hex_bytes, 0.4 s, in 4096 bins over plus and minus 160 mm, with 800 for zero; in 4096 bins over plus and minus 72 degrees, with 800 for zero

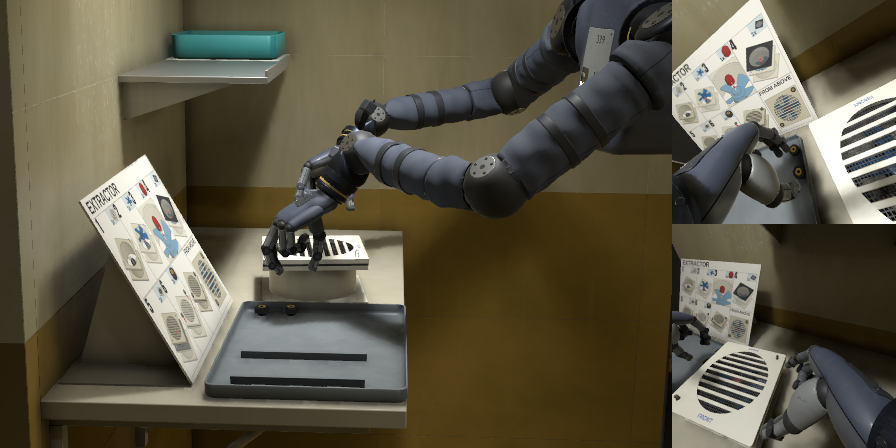R -22 424 2116, 3 82 -58, -100 -1 -7, 61, tips 15 -5 125, 15 99 126, 6 44 74, -10 40 66, -22 39 59. L -65 473 1843, -1 100 7, 98 0 20, 42, tips 15 -18 124, 24 -75 125, 6 -76 125, -10 -40 66, -21 -39 59. Camera 563, 0 21 98, 100 -1 0

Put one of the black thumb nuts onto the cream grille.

8008008008008008005DD8008008008008008008008008008008008008008008007A87BC8F17FC7AB7FE9F480080080080080080080080E8008007FD80E800800800
